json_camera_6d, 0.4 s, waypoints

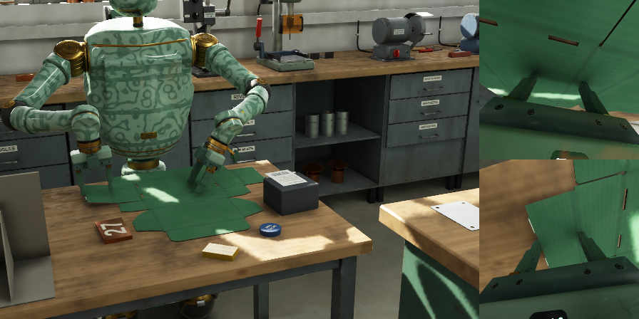R -425 86 1699, 7 94 33, 94 -17 30, 71. L -135 76 1746, -48 87 10, 34 29 -89, 80. Base. Camera 644, -2 -95 -32
{"right": {"position": [-0.425, 0.086, 1.699], "rotation": [-0.338, -0.289, 0.896, 0.939, -0.174, 0.298], "gripper": 0.071}, "left": {"position": [-0.135, 0.076, 1.746], "rotation": [0.808, 0.397, 0.435, 0.337, 0.294, -0.894], "gripper": 0.080}, "base": [0.000, 0.000, 0.000]}

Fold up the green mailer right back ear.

{"right": {"position": [-0.404, 0.052, 1.695], "rotation": [-0.339, -0.290, 0.895, 0.937, -0.186, 0.295], "gripper": 0.069}, "left": {"position": [-0.135, 0.086, 1.749], "rotation": [0.812, 0.389, 0.435, 0.339, 0.293, -0.894], "gripper": 0.080}, "base": [0.000, 0.000, 0.000]}
